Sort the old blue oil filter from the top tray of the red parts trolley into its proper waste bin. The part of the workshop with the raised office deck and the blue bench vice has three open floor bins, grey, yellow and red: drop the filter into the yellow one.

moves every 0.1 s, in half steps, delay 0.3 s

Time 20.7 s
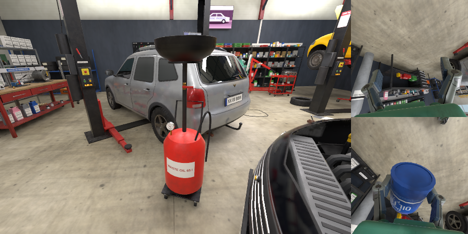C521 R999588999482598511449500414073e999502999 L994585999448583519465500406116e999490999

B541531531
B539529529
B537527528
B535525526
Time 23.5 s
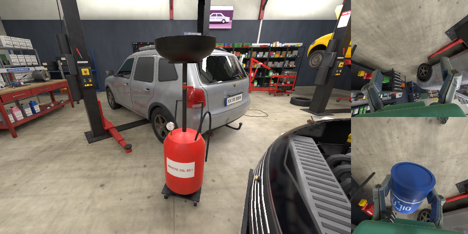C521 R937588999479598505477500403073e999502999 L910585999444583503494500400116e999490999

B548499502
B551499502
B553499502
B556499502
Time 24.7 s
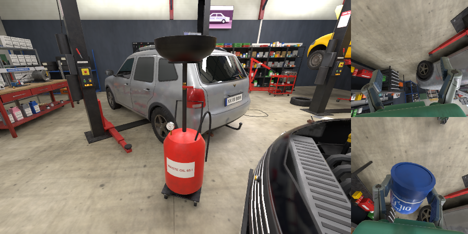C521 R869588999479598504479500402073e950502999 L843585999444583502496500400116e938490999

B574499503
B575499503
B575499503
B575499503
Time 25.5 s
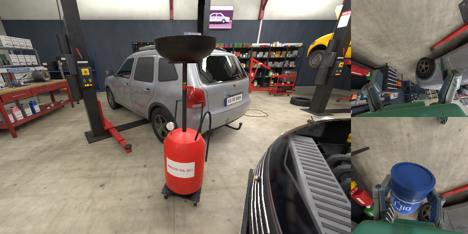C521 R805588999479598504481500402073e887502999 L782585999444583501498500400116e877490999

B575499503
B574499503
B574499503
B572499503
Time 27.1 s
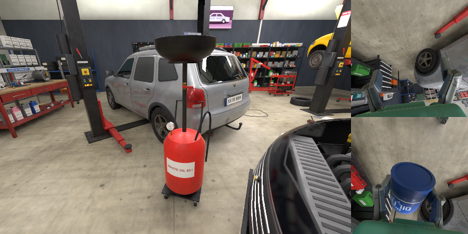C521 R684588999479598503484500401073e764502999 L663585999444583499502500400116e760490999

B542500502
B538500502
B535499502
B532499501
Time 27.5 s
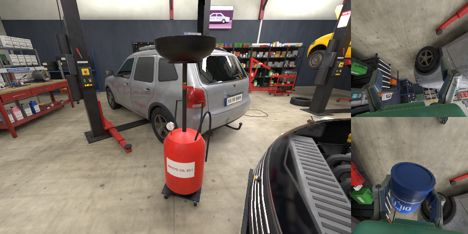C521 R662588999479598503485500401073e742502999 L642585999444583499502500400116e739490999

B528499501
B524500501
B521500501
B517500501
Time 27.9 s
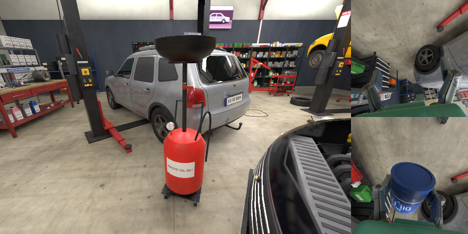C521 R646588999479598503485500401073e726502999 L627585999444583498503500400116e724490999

B513500501
B509500500
B505500500
hold
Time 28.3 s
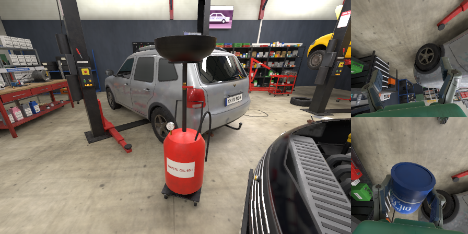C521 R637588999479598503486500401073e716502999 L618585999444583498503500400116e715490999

B503500500
B507500500
B511500501
B515500501
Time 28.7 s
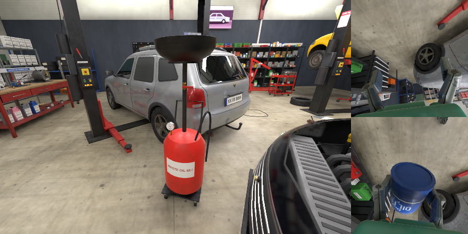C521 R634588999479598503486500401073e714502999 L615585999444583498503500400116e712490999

B520500501
B524500501
B528500502
B532500502
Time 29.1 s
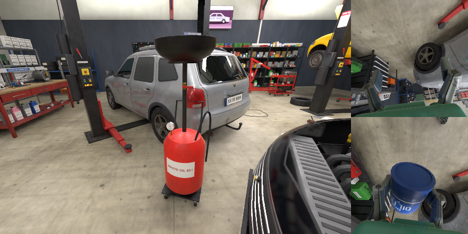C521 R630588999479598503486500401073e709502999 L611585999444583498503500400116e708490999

B535500502
B538500502
B542500503
B546500503
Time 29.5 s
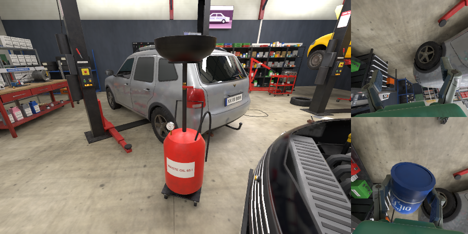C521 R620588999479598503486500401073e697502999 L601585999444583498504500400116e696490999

B549500503
B552500503
B555501504
B558501504
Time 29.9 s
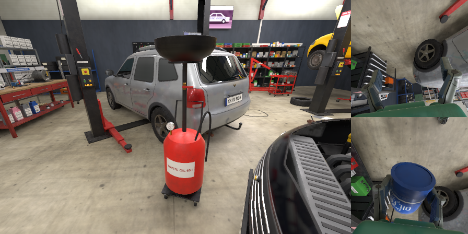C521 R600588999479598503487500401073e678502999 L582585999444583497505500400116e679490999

B561500504
B563500504
B565500504
B567501504
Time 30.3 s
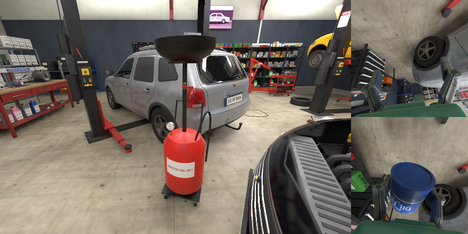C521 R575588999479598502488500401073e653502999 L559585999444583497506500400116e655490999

B569501504
B570500504
B572500504
B573500505
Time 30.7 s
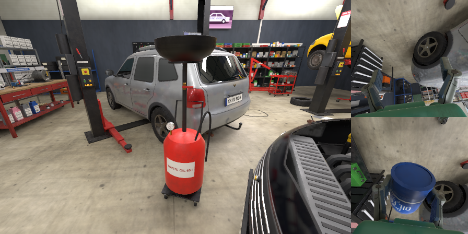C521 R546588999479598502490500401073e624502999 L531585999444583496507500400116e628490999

B574501505
B575501504
B576501504
B576500505
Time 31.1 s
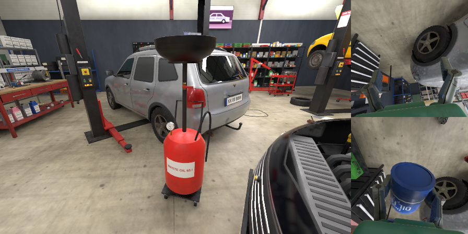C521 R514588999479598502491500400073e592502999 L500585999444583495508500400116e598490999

B575500505
B575500505
B576501505
B575501504
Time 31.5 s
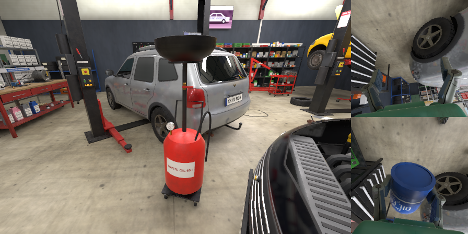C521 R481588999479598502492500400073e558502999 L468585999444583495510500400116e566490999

B573501504
B573500505
B571500505
B570500504
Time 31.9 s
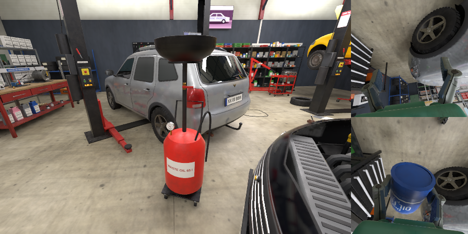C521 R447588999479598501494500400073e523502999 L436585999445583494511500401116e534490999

B568500504
B566500504
B564501504
B561501504
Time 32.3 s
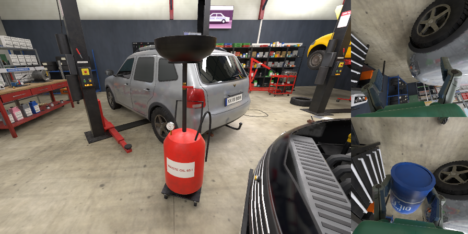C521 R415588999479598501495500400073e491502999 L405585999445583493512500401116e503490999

B559501504
B556500503
B553500503
B550500503
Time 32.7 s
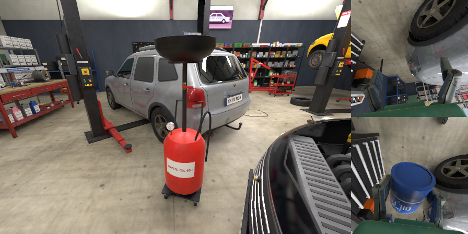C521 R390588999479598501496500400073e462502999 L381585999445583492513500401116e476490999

B547500503
B544500503
B541500503
B537500502
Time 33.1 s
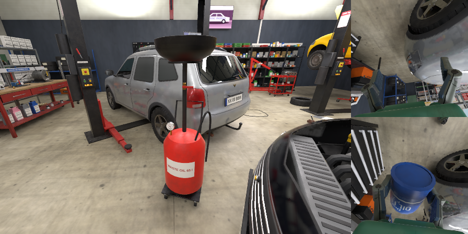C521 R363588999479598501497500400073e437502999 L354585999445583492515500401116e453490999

B533500502
B529500502
B525500501
B521501501
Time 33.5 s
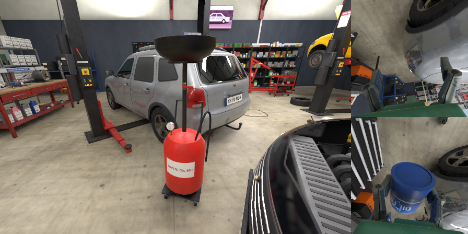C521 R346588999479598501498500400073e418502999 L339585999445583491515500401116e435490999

B517501501
B514500501
B509500501
B505500500
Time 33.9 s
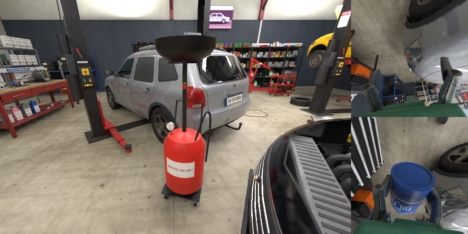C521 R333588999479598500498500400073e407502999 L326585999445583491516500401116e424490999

hold
hold
hold
hold
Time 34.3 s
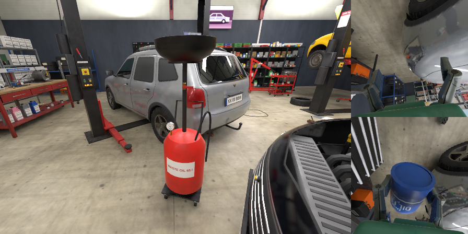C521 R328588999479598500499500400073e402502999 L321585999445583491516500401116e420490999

hold
B503500499
B510499498
B518499496
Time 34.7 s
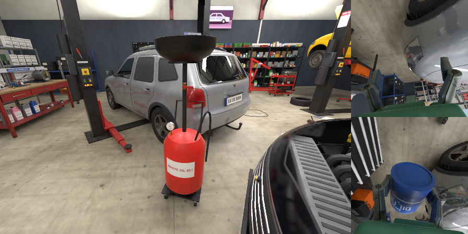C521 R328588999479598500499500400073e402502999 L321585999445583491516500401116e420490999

B525498493
B532497491
B539497490
B545497489
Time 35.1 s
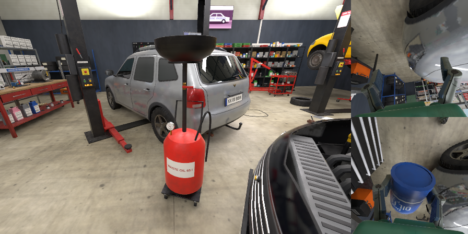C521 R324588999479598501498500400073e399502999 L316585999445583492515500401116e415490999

B550496487
B555495486
B560495485
B564495483
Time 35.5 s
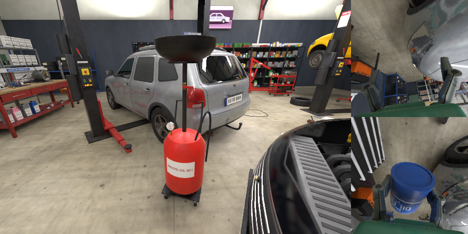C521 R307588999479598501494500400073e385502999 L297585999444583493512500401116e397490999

B567495482
B569494482
B570494482
B571494482
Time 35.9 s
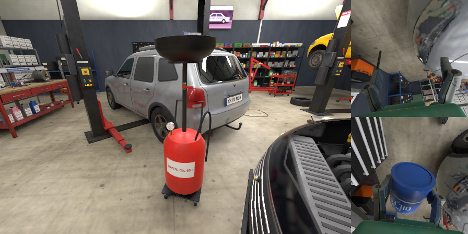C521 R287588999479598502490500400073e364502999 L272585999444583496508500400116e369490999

B571494481
B570494481
B569494482
B567494483
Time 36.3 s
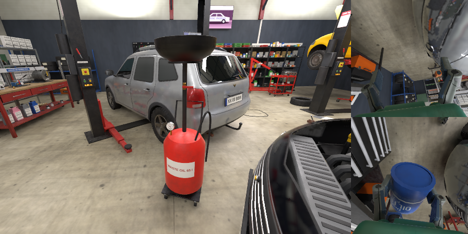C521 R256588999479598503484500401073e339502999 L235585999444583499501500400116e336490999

B563495484
B559495485
B554496486
B549496487
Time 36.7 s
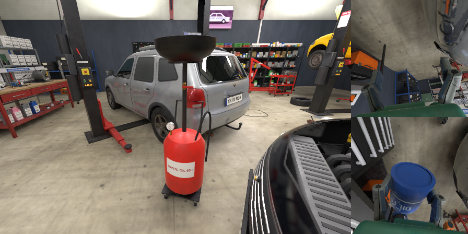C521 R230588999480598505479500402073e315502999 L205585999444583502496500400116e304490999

B543497489
B537497490
B531498492
B523498494
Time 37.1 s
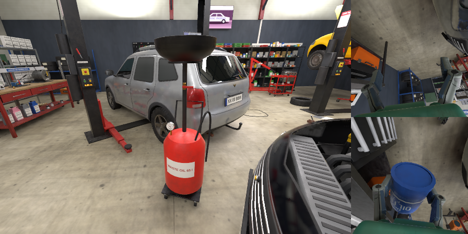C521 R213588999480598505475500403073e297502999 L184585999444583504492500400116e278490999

B515499496
B508499498
B503500500
B503500501
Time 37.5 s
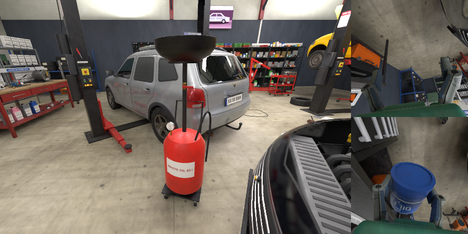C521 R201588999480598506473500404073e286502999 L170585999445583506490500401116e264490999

B507500502
B512500504
B516500505
B520499506
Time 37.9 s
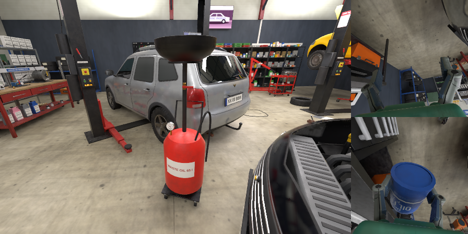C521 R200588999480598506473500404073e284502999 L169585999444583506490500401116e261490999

B523499507
B527499509
B531500510
B535500511
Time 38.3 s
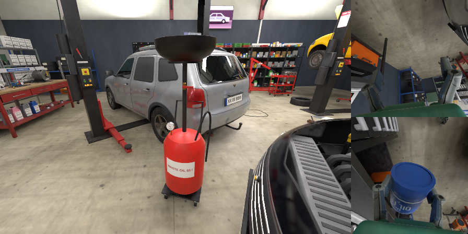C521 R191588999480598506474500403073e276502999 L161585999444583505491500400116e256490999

B538500512
B541499513
B544499514
B548499515
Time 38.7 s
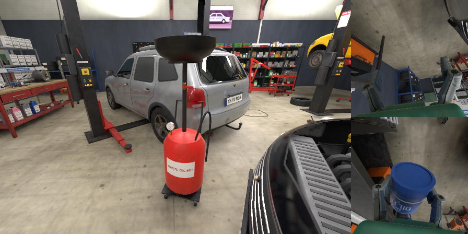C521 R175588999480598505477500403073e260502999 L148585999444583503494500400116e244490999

B551500516
B554500517
B557500518
B559499519
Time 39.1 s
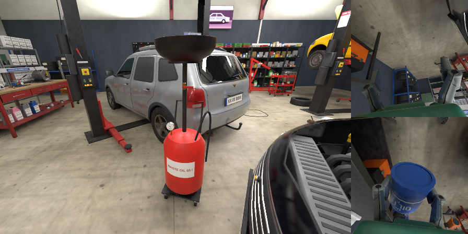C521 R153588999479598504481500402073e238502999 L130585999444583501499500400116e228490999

B561499519
B564500520
B566500521
B567500521
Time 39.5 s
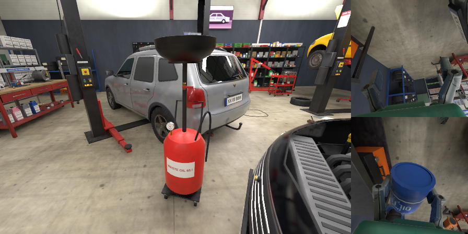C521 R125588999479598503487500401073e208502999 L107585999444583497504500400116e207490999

B569499522
B571499523
B572500523
B573500523
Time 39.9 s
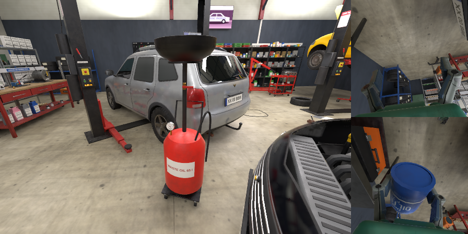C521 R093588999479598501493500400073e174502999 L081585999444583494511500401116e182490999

B575500523
B575500524
B576500524
B576500524
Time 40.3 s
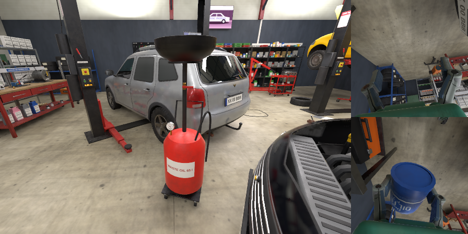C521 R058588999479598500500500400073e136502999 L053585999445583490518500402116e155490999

B576500524
B575500524
B575499524
B575499524
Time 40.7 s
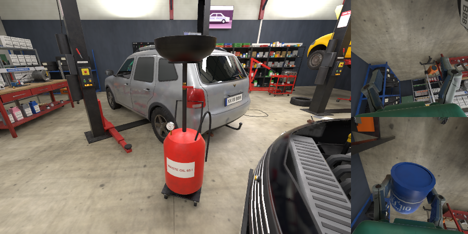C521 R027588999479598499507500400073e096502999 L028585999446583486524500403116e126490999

B574500523
B573500523
B573500523
B571500522
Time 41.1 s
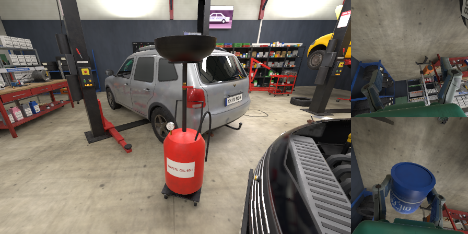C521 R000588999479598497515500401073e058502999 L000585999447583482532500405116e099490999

B569500522
B567499522
B565499521
B563500520
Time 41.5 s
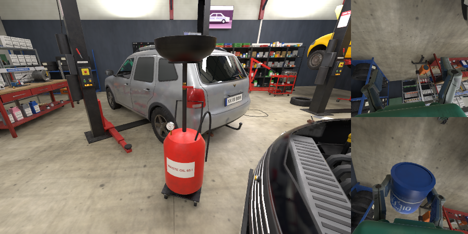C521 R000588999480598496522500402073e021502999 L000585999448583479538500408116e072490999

B561500519
B559499518
B556499518
B553500517
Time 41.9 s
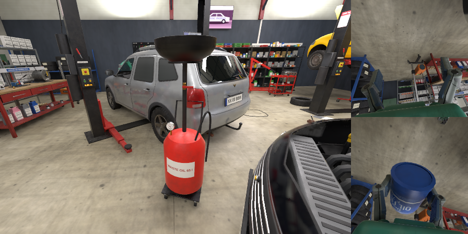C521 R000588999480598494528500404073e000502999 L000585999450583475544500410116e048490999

B550500516
B547499515
B544499514
B541500513
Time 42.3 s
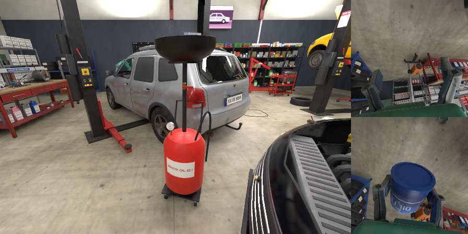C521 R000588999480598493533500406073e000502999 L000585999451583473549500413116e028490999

B537500512
B533499510
B530499509
B526500508
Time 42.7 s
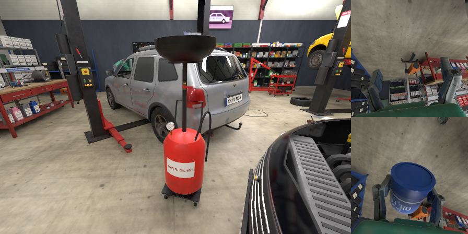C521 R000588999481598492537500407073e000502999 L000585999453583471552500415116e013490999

B522500507
B519500506
B515500505
B511500504
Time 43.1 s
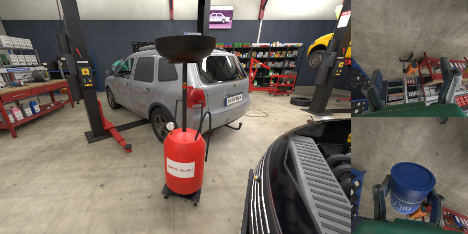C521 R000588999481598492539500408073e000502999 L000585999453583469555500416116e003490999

B506499502
hold
B502500501
B506499503
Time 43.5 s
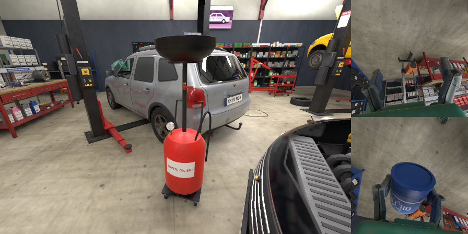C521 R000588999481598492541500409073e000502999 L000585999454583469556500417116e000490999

B511498505
B515497507
B519497509
B523496512
